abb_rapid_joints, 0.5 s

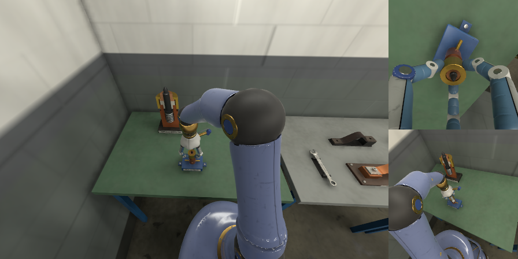R joints -25 22 4 112 -6 47 -143, 432 184 111, 2 -5 -100, -100 7 -3, 34, tips 0 -25 146, 21 13 147, -22 13 146. Torso joints 550. Base. Camera 19 155 724, 68 3 -73, 4 -100 0
MoveAbsJ [-25.2,21.5,3.6,112.4,-6.2,46.5,-143.2], vmax, fine, tool0;
g_MoveTo 33.6;
Set_thumb [0.0,-24.6,145.8];
Set_index [20.7,12.6,146.5];
Set_middle [-22.0,13.0,145.9];
Set_torso [549.5];
Set_base [0.0,0.0,0.0];

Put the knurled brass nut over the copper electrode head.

MoveAbsJ [-23.0,21.8,4.5,112.8,-3.9,45.7,-146.2], vmax, fine, tool0;
g_MoveTo 18.9;
Set_thumb [0.0,-9.6,139.5];
Set_index [1.3,2.0,137.4];
Set_middle [-2.2,1.9,136.0];
